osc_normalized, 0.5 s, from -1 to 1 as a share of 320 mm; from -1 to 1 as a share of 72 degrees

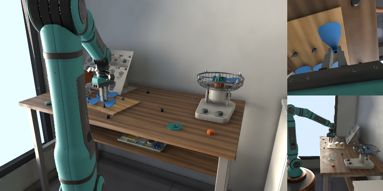R 548 72 61, 0 1 -100, -88 48 0, 13. Base. Camera -497 -293 441, 94 14 -32, 14 -99 0

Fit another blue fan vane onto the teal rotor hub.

[0.005, -0.027, 0.320, -0.001, 0.001, -0.097, 0.99, 0.000, 0.000, 0.000]
